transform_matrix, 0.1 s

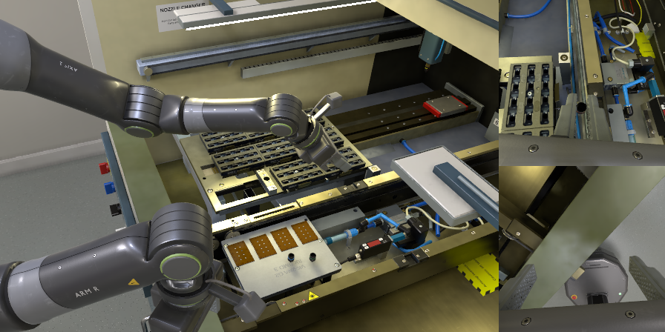R 597 65 1034, 0 0 -100, 0 -100 0, 110. L 695 575 996, 57 42 -71, 59 -81 0, 11. Camera 780 -203 1618, -28 71 -64, 93 38 1
right matrix: 1.000 -0.001 -0.002 0.597 -0.001 -1.000 -0.001 0.065 -0.002 0.001 -1.000 1.034; gripper: 0.110
left matrix: 0.575 0.589 0.568 0.695 0.417 -0.808 0.417 0.575 0.704 -0.003 -0.710 0.996; gripper: 0.011

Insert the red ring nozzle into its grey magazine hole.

right matrix: 1.000 -0.001 -0.001 0.597 -0.001 -1.000 -0.001 0.065 -0.001 0.001 -1.000 1.034
left matrix: 0.551 0.624 0.555 0.698 0.441 -0.782 0.441 0.625 0.708 0.002 -0.706 0.995; gripper: 0.000
